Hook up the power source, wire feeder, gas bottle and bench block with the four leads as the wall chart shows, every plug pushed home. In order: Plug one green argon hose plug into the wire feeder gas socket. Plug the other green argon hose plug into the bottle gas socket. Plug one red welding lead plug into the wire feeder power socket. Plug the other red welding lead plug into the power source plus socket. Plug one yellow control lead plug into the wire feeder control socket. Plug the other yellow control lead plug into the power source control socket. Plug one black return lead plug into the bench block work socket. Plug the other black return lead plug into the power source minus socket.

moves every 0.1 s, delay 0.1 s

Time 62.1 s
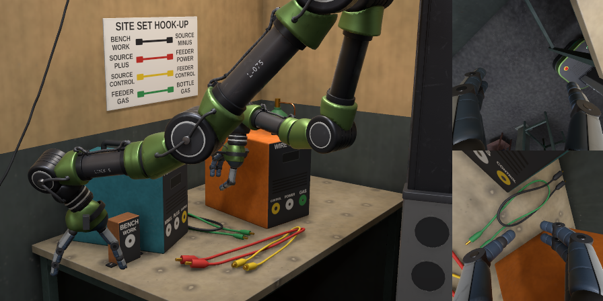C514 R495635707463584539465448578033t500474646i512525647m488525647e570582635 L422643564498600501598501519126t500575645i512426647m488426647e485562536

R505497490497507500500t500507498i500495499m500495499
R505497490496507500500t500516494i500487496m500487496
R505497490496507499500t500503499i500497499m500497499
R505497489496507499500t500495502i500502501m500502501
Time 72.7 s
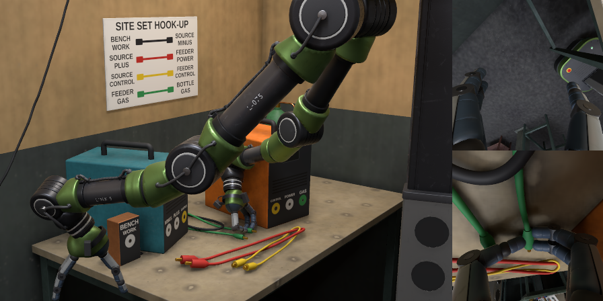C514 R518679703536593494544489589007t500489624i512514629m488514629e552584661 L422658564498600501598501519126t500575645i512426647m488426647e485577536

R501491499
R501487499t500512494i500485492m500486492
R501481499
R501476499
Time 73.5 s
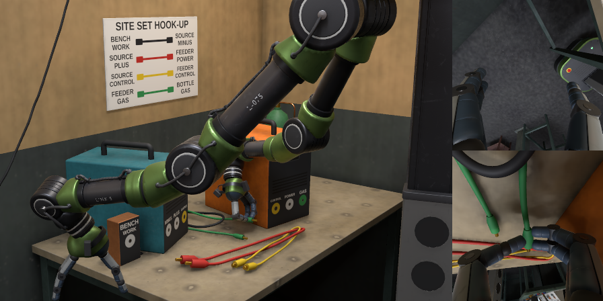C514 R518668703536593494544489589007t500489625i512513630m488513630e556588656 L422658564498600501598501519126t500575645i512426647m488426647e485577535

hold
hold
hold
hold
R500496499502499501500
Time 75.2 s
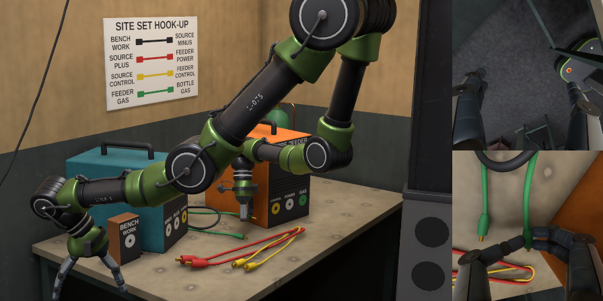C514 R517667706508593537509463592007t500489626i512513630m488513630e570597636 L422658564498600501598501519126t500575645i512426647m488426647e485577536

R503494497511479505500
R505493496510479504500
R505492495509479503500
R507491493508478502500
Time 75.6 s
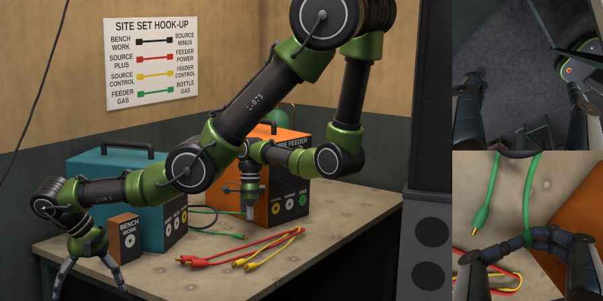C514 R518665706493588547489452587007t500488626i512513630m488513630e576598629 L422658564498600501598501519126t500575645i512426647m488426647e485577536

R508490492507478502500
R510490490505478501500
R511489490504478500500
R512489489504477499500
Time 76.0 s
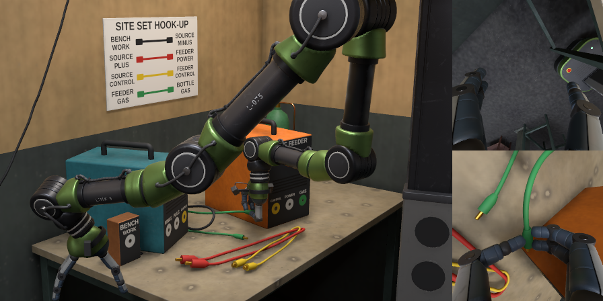C514 R520662703479584549468446578007t500488626i512513630m488513630e581599623 L422658564498600501598501519126t500575645i512426647m488426647e485577536

R513489489503477498500
R515490488502478498500i500485489
R516489489502478498500
R518490489502478497500
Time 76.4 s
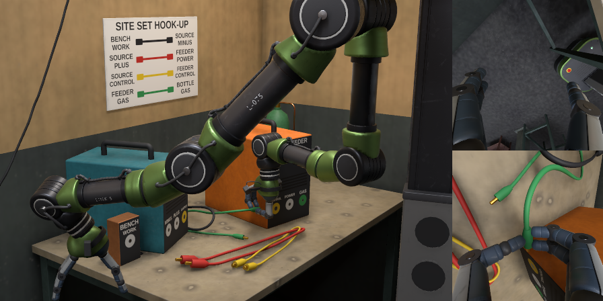C514 R524658699468584545448445566007t500488626i512513630m488513630e585599617 L422658564498600501598501519126t500575645i512426647m488426647e485577536

R519490491502478497500
R520490493502478496500
R521490495503479496500
R523491498504479495500
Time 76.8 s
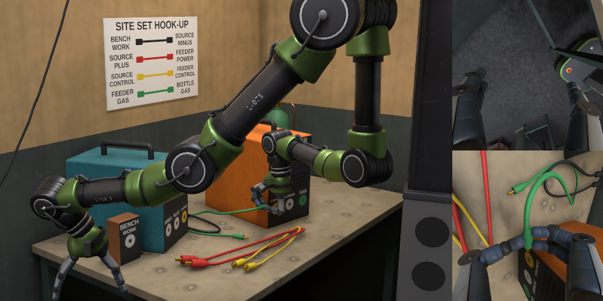C514 R530655697461584538431446549007t500488626i512513630m488513630e588598612 L422658564498600501598501519126t500575645i512426647m488426647e485576536

R524491501505480495500
R525492504506480494500
R526492506507480494500
R527494508508480493500
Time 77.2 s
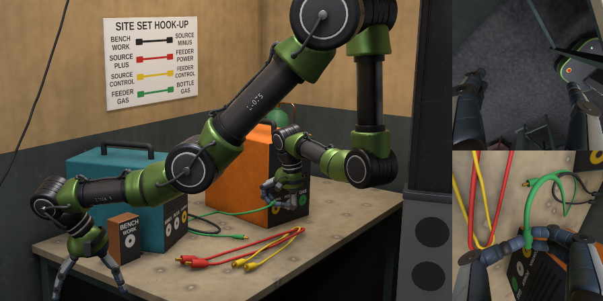C514 R538652698458584533419448528007t500488626i512513630m488513630e589598608 L422658564498600501598501519126t500575645i512426647m488426647e485576536

R527495510508481492500
R527497512508481492500
R527497513508481491500
R528499514508481491500
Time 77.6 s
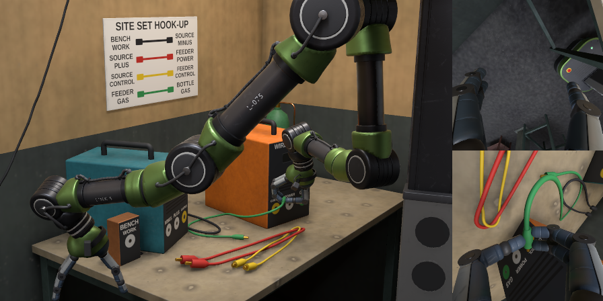C514 R547651701458585531411454504007t500488626i512513630m488513630e589597605 L422658564498600501598501519126t500575645i512426647m488426647e485576536

R528500514507481490500t500511495i500484488
R528502515507481490500
R527504516506481489500
R527505517506480489500
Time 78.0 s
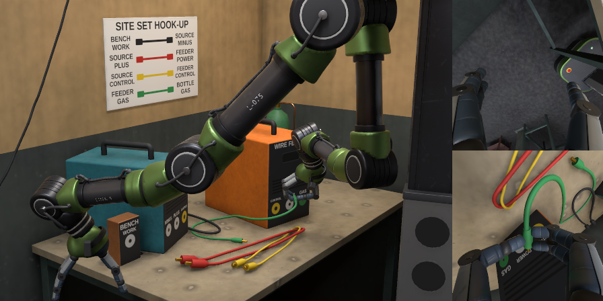C514 R556652706461587529408465481007t500488627i512512630m488513630e588597605 L422658564498600501598501519126t500575645i512426647m488426647e485576536

R528507517505480489500
R528508517505481489500
R528509518505481489500
R528510519504481489500
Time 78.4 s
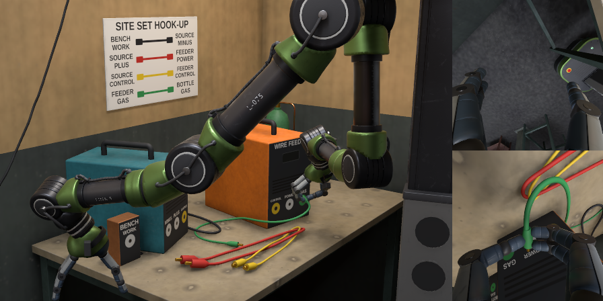C514 R565655712466591525412478458007t500488627i512512630m488513630e585598606 L422658564498600501598501519126t500575645i512426647m488426647e485576536

R529511521504481488500
R529512522504482488500
R527513524504483488500
R522513524504486489500
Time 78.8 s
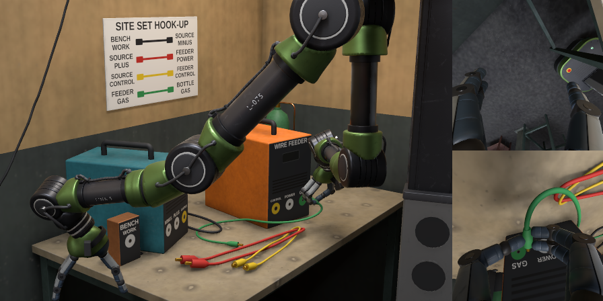C514 R574659720473594522421491440007t500488627i512512630m488512630e583598611 L422658564498600501598501519126t500575645i512426647m488426647e485576536

R516512523503488491500
R508510520503492493500
R502508516502495496500
R499504510501497498500
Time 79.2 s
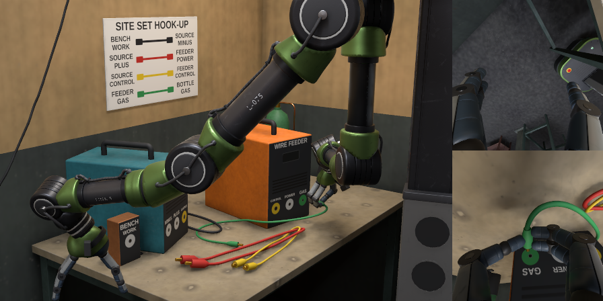C514 R578663727479595522427500431007t500488627i512513630m488512630e583599617 L422658564498600501598501519126t500575645i512426647m488426647e485576536

hold
hold
hold
hold
R496500501499499499500
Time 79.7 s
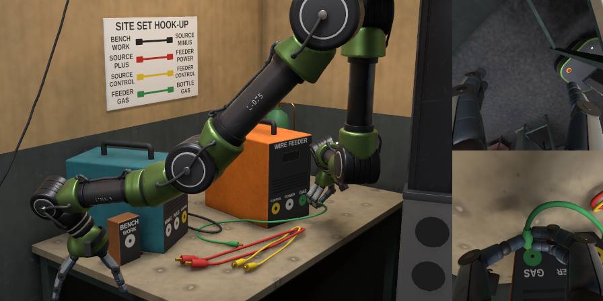C514 R577664728479595522428500430007t500488627i512513630m488512630e583599618 L422658564498600501598501519126t500575645i512426647m488426647e485577536

R491501503498498498500
R488500505498497498500
R490500505
R493499504499498499500
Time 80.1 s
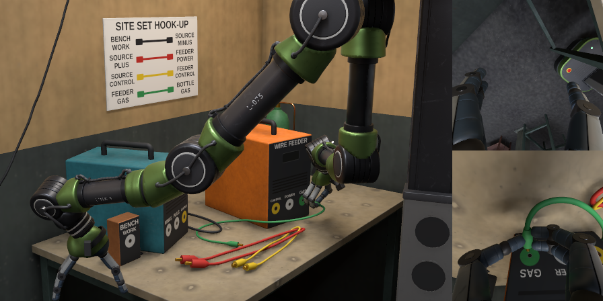C514 R574664730481596520430501429007t500488627i512512630m488512630e583599621 L422658564498600501598501519126t500575645i512426647m488426647e485576536

hold
hold
Rt500511495m500485488
hold
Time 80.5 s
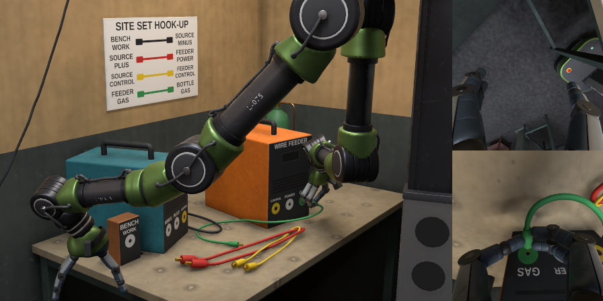C514 R573664730481596519430501428007t500488627i512512630m488512630e582599622 L422658564498600501598501519126t500575645i512426647m488426647e485576536

hold
R498499502500501500500
R496499505
R495499507
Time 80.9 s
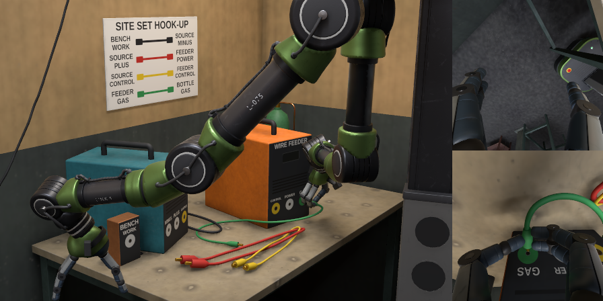C514 R572664731481596519430501429007t500488627i512512630m488512630e582599623 L422658564498600501598501519126t500575645i512426647m488426647e485576536

R495499506
R495500506
R495500505
R495499506
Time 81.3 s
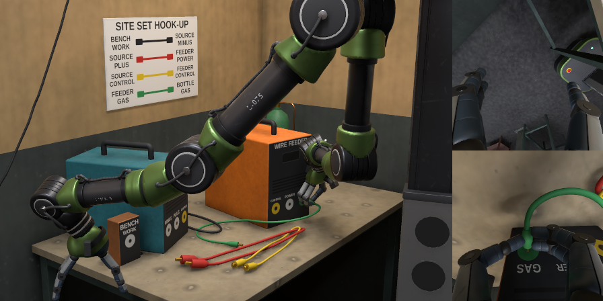C514 R571664733481596519429501429007t500488627i512512630m488512630e582599625 L422658564498600501598501519126t500575645i512426647m488426647e485576536

R495499506
hold
hold
hold
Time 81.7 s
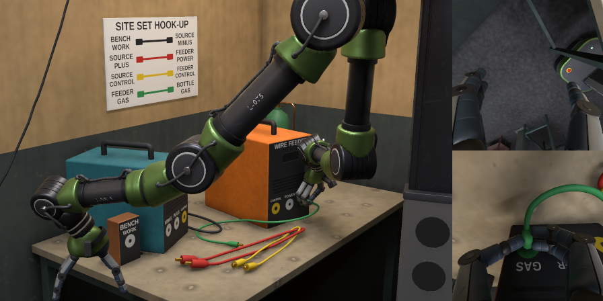C514 R570664734481596519429501429007t500488627i512512629m488512630e582599627 L422658564498600501598501519126t500575645i512426647m488426647e485576536

hold
hold
R496499505
R493499508
R491498511
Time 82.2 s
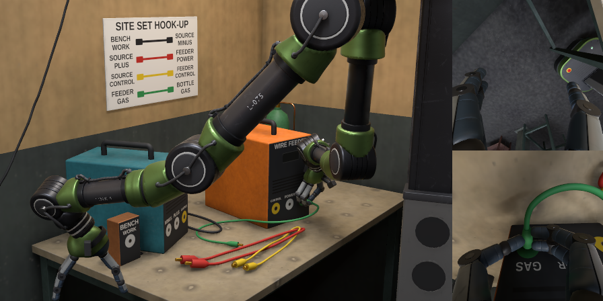C514 R569664735482596519429500429007t500488627i512512629m488512630e581599627 L422658563498600501598501518126t500575645i512426647m488426647e485576536

R489498513
R490498513t500515489i500487493m500487493 L500500501
hold
R496499506
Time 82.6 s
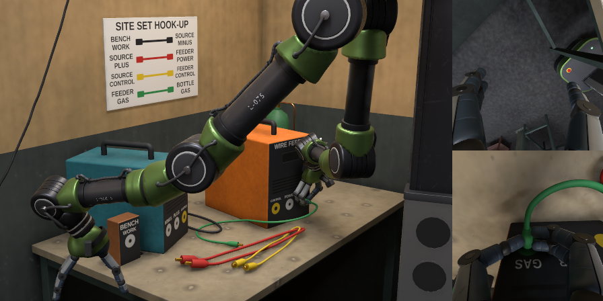C514 R568664736482597519429500429007t500488626i512513629m488513629e581599629 L422658563498600502598501518126t500575645i512426647m488426647e484576536

R499499503
R502499500
R503499498
R503499497
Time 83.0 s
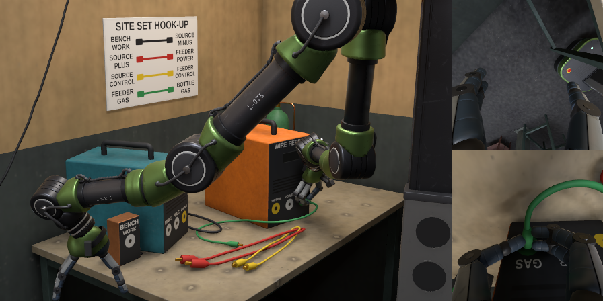C514 R568664736481596519429500429007t500488626i512513630m488513630e581599628 L422658564498600501598501519126t500575645i512426647m488426647e484576536

hold
hold
hold
Rt500507496i500492496m500493496
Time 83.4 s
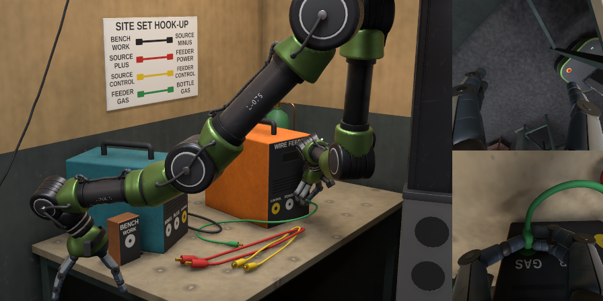C514 R568664736481596519430500429007t500489626i512513630m488512631e581599628 L422658564498600501598501519126t500575645i512426647m488426647e485576536

Rt500499500i500499500m500499500
Rt500498500i500501500m500502500
Rt500497500i500502499m500503500
R501500499t500497500i500503499m500504500
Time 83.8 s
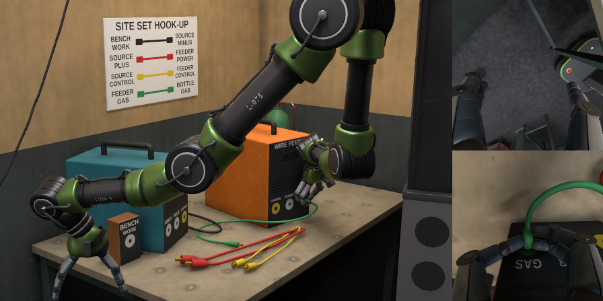C514 R569664735481596519430501429011t500486626i512515631m488514631e581599627 L422658564498600501598501519126t500575645i512426647m488426647e485577536

Rt500493501i500507499m500507499
Rt500493502i500506500
Rt500495503m500505500
Rt500497502
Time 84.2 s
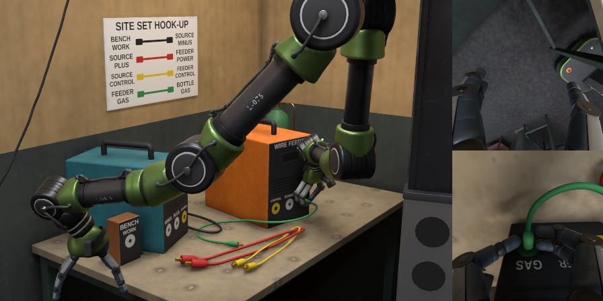C514 R569664735481596519430501429024t500480628i512521630m488520630e581599627 L422658564498600501598501519126t500575645i512426647m488426647e485576536

R501499499
Rt500499501
R501499499
R500499500
hold
R500498500
R501495498
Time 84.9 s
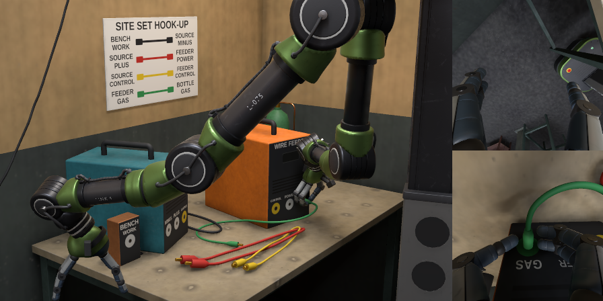C514 R569664735481596519430501429026t500478630i512521630m488521631e581599628 L422658564498600501598501519126t500575645i512426647m488426647e485576536

R501490496499501501500
R501486492499503501500
R500483488498504502500
R498481484497506502500
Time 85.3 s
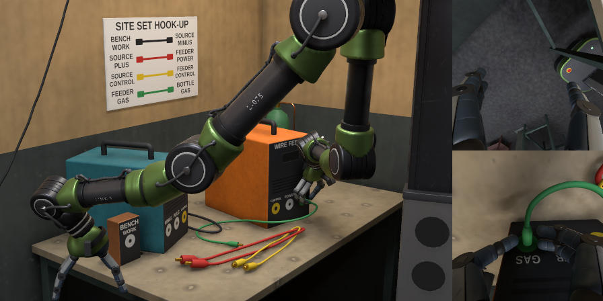C514 R569661734481596519428500430026t500478630i512521630m488521631e582599626 L422658564498600501598501519126t500575645i512426647m488426647e485576536

R495479480496507503500
R492479476496509504500
R490480473496509505500
R487480471496510506500
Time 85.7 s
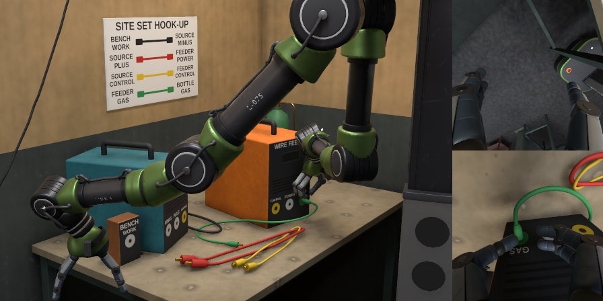C514 R567655727479596517423494437026t500478630i512521630m488522631e582599621 L422658564498600501598501519126t500575645i512426647m488426647e485576536

R484481470495511507500
R482481469495511507500
R479482468495512508500
R477482467495512508500
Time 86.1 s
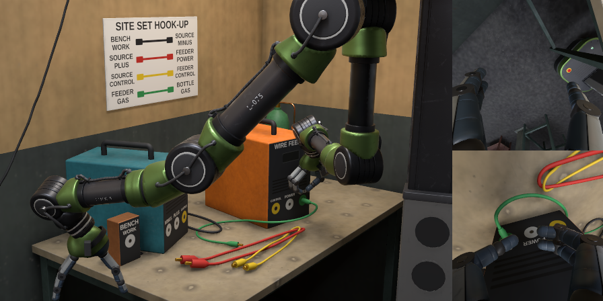C514 R561648718474595515416486448026t500478630i512521630m488522631e584599616 L422658564498600501598501519126t500575645i512426647m488426647e485576536

R475483466495512509500
R474483465495512509500
R473484464495512509500
R471485464495512509500
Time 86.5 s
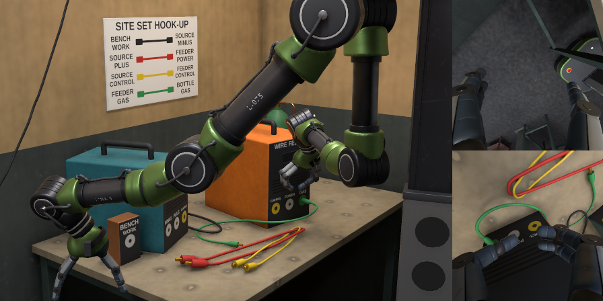C514 R552643706467593515411475461026t500478630i512521630m488522631e587598611 L422658564498600501598501519126t500575645i512426647m488426647e485576536

R470486464495512510500
R468487463495512510500
R467489462495512510500
R466490461494512509500
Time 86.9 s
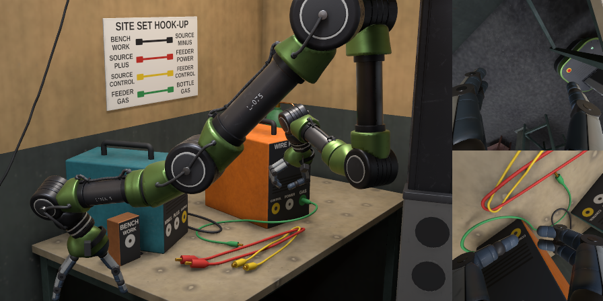C514 R541638694459590516410464475026t500478630i512521630m488522631e591598607 L422658564498600501598501519126t500575645i512426647m488426647e485576536

R464492460494511510500
R463494459494511510500
R461497457494511510500
R460499455493510509500
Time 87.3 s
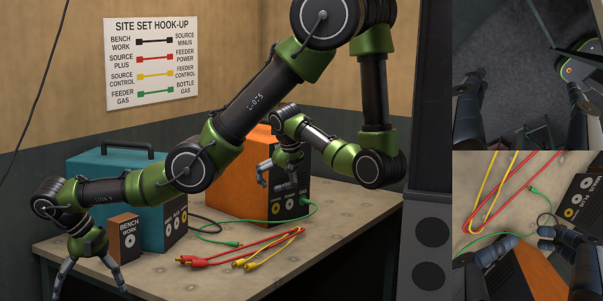C514 R529635681452586517412453490026t500478630i512521630m488522631e596597606 L422658564498600501598501519126t500575645i512426647m488426647e485576536

R460503451493510509500
R460506449492510509500
R462508449492509509500
R466509452492508508500
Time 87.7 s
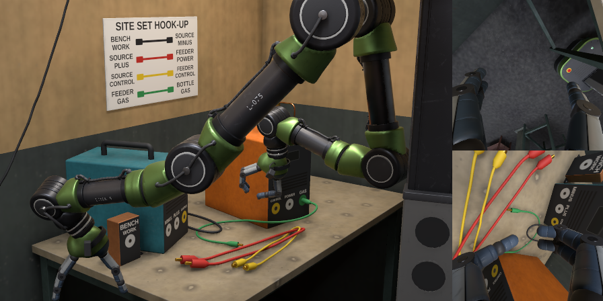C514 R515636665446583517417445504026t500478630i512521630m488522631e601596609 L422658564498600501598501519126t500575645i512426647m488426647e485576536

R472509458492506506500
R479509466493505505500
R486506476
R493503486
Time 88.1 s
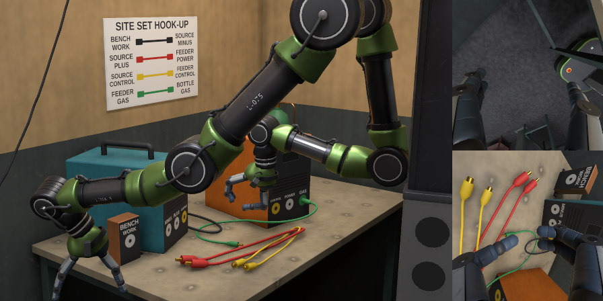C514 R506639652442580515421440515026t500478630i512521630m488522631e603596612 L422658564498600501598501519126t500575645i512426647m488426647e485576536

hold
R500500498499500501500
hold
hold
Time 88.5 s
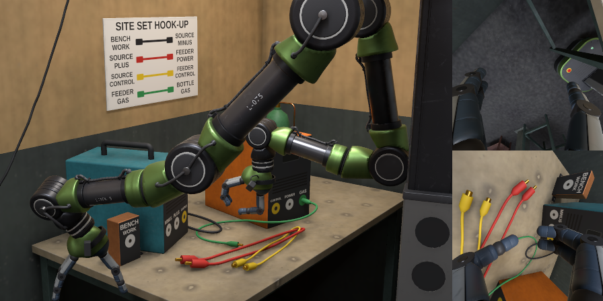C514 R504640650441580514422440517026t500478630i512521630m488522631e603596613 L422658564498600501598501519126t500575645i512426647m488426647e485576536

B500499500
R501500500 B497494503
B493483507
B488471512
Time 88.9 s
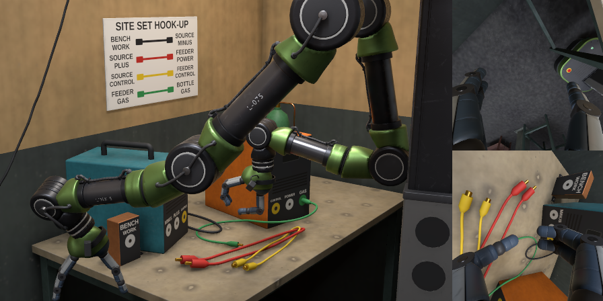C514 R505640650441580514422440516026t500478630i512521630m488522631e605596615 L423659564499600502598501519126t500575645i512426647m488426647e487576537

B484460516
B481451519
B479445522
B477442524
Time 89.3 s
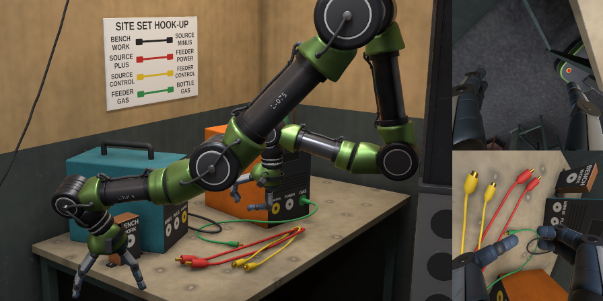C514 R514640661440580511421439512026t500478630i512521630m488522631e617596632 L437658571498600501597501524126t500575645i512426647m488426647e504577548

B477442524
B478444523
B480449521
B483457517
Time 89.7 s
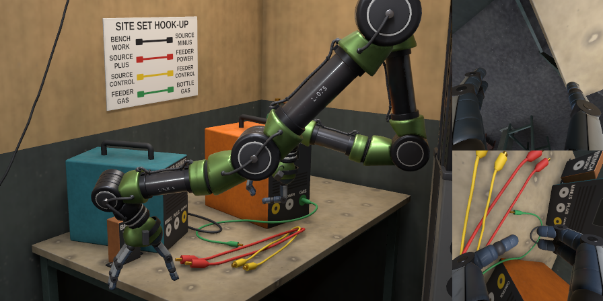C514 R525640677440580506421439507026t500478630i512521630m488522631e629596655 L454658581498600501595501531126t500575645i512426647m488426647e522576562

B487467513
B491478509
B496489505
hold
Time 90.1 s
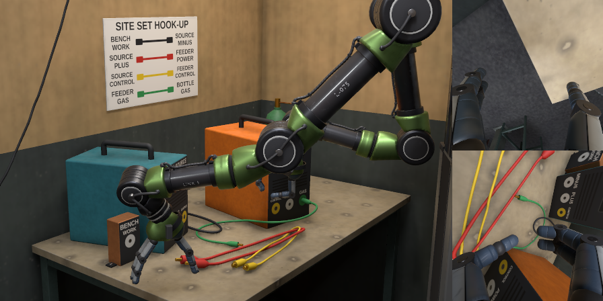C514 R530640685439579504421439504026t500478630i512521630m488522631e633596664 L463658587498600501594502534126t500575645i512426647m488426647e529576569

hold
hold
hold
hold
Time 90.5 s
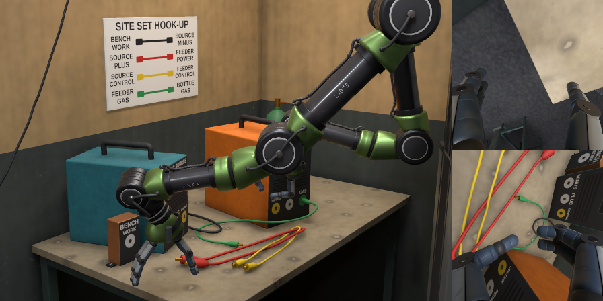C514 R529640684440580504420440503026t500478630i512521630m488522631e633596664 L462658585498600501594501534126t500575645i512426647m488426647e529576569

hold
hold
hold
hold
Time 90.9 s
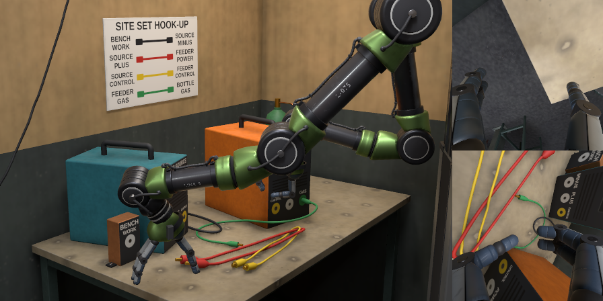C514 R530640685440580504421439504026t500478630i512521630m488522631e633596664 L463658586498600501594501534126t500575645i512426647m488426647e529576569

R498501499499503500500
R496502500498506499500
R493504500496511499500
R490505500495514498500
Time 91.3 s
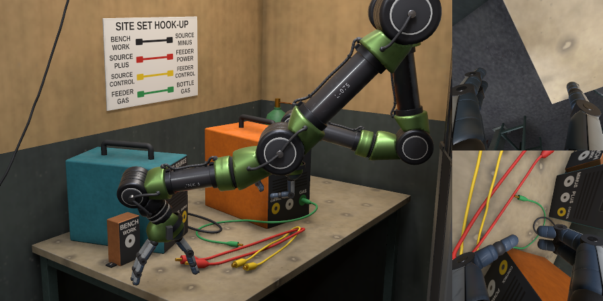C514 R529640685440580506420440508026t500478630i512521630m488522631e632597665 L463658586498600501594501534126t500575645i512426647m488426647e529576569

R488507499494516498500
R487508499494518497500
R487508499494518497500
R488508500494519497500
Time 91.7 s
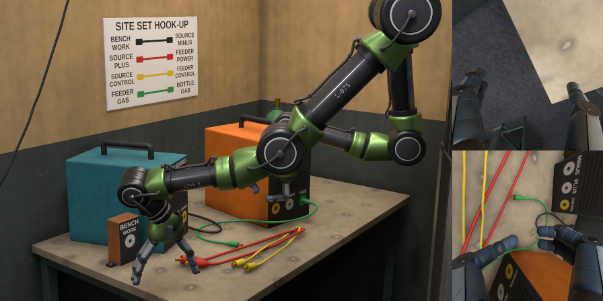C514 R525643685444582512422443527026t500478630i512521630m488522631e626598666 L463658586498600501594501534126t500575645i512426647m488426647e529576569

R489507500494519497500
R489507500494519497500
R489508499494518496500
R489508499494518496500
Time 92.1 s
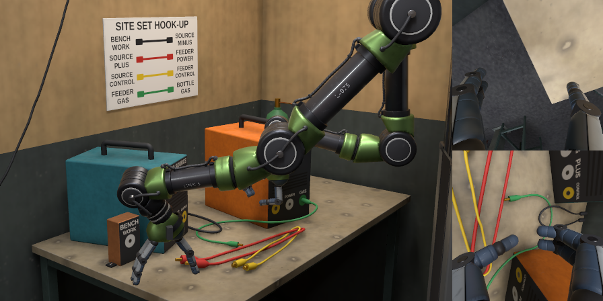C514 R521646685450585518428448547026t500478630i512521630m488522631e620599668 L463658586498600501594501534126t500575645i512426647m488426647e529576569

R489507498494518495500
R489507498494518495500
R490507498494518495500
R490507498494518495500
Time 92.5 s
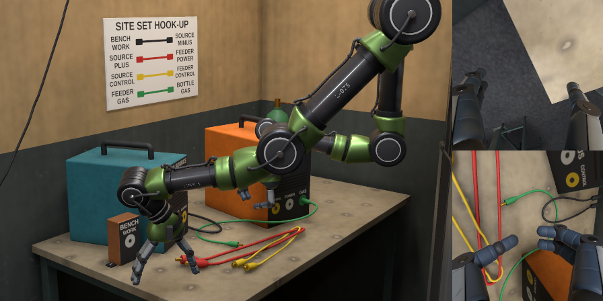C514 R517649684459589521437456564026t500478630i512521630m488522631e613599669 L463658586498600501594501534126t500575645i512426647m488426647e529576569

R489506497495518495500
R489506497495518494500
R489506497495518494500
R490506497494518494500
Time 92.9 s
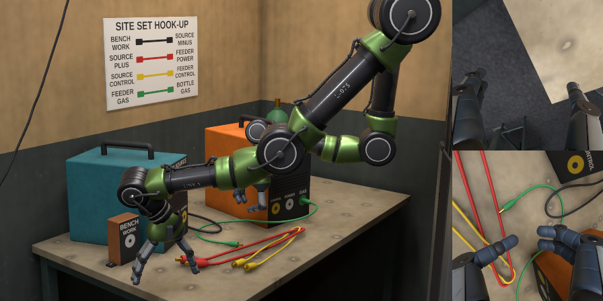C514 R513651684470593523450464579026t500478630i512521630m488522631e606599670 L463658586498600501594501534126t500575645i512426647m488426647e529577569

R490505498495518494500
R490504498495518494500
R491504498495518494500
R491503498495518494500
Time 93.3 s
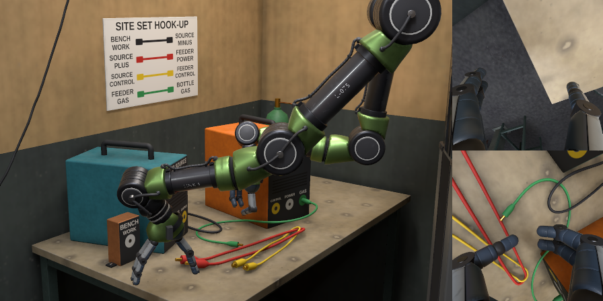C514 R510653683482596523466472590026t500478630i512521630m488522631e599598671 L463658586498600501594501534126t500575645i512426647m488426647e529577569

R492503498495519493500
R492502498495519493500
R492502498495519493500
R492502497496519493500
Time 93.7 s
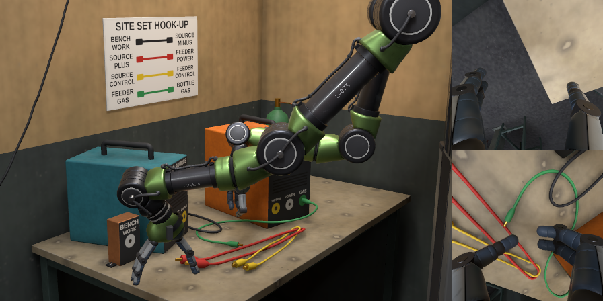C514 R507654682494598520484479597026t500478630i512521630m488522631e592597673 L463658586498600501594501534126t500575645i512426647m488426647e529577569

R493502497496519493500
R494502497496520492500
R494502498495520492500
R494502497495520492500
